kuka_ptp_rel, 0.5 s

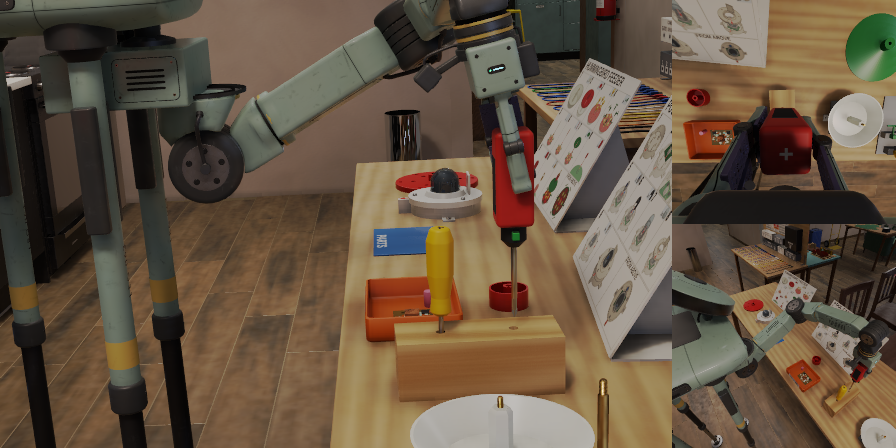R joints -6 118 76 88 74 102 95, 635 -348 1056, 20 -2 -98, 0 -100 2, 41. Torso joints 602. Base. Camera 490 -1420 1291, -5 96 -26, 100 4 -6

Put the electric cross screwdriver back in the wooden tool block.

PTP_REL {A1 -0.72, A2 -1.40, A3 0.90, A4 2.82, A5 0.87, A6 -1.70, A7 -1.49}
GRIP(30.5)
